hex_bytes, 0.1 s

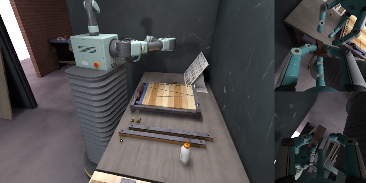R -63 419 1468, -68 71 20, -24 4 -97, 55, tips 0 -36 146, 31 18 147, -31 18 147. L -128 413 1492, 69 70 -15, 50 -63 -59, 22, tips 0 19 146, 16 -10 145, -17 -9 147. Base. Camera 663, -1 48 88, 100 3 0

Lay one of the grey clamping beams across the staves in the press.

8008008008008008009BE800800800800800800800800800801804803800800800F228007F17F680D80180D8008008007FF80F7E6
